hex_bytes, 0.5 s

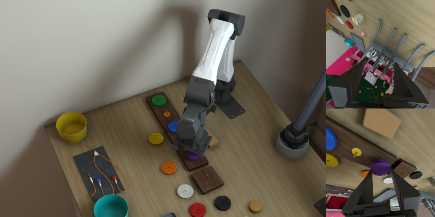R 94 1379 1026, -8 97 -24, 94 -1 -35, 48. L 348 1290 632, -71 71 3, 38 41 -83, 75. Camera 1433, 0 75 66, 100 0 0

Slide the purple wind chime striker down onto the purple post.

81C80184E7FF8017F67D7800800800800800800000
